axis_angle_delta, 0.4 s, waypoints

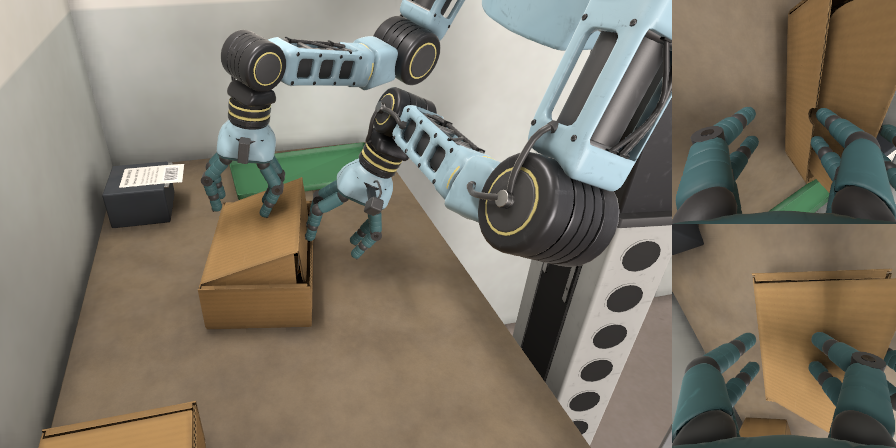R 484 -25 132, 17 -1 -99, -98 6 -17, 57, tips 18 -37 131, 19 37 131, -19 37 131, -19 -37 131. L 339 4 76, 44 -3 -90, 90 -5 44, 64, tips 18 42 134, 19 -38 134, -19 -38 134, -19 40 134. Base. Camera 393 693 554, -7 -83 -55, -100 8 -1

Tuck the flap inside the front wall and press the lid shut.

right position: -1.0 0.1 -2.2; rotation: -0.07 -1.00 -0.02 3.3; gripper: 5.8; thumb: 0.0 0.0 0.0; index: 0.0 0.0 0.1; middle: 0.0 0.3 0.0; ring: 0.0 0.1 0.0
left position: -1.3 3.2 4.1; rotation: 0.04 0.98 0.22 5.9; gripper: 6.6; thumb: 0.0 0.0 -0.2; index: 0.0 -0.4 -0.3; middle: 0.0 -0.4 -0.3; ring: 0.0 0.2 -0.3
base: 0.0 0.0 0.0
